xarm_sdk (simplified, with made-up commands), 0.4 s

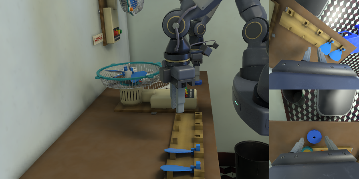R 319 -274 38, 0 0 -100, -10 99 0, 73. L 365 310 121, 2 -3 -100, -47 88 -4, 23. Base. Camera 311 1009 407, 23 -92 -31, -97 -21 -8
right.set_servo_cartesian([318.6, -273.9, 37.6, -179.9, 0.2, -174.1])
right.set_gripper_position(564)
left.set_servo_cartesian([365.3, 310.1, 120.9, -178.0, 0.3, -151.9])
left.set_gripper_position(175)
base.move(0.0, 0.0, 0.0)

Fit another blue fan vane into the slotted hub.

right.set_servo_cartesian([318.6, -274.1, 37.5, -180.0, 0.2, -174.1])
left.set_servo_cartesian([335.4, 354.2, 87.8, -179.3, 0.3, -169.4])
base.move(0.0, 0.2, 0.0)
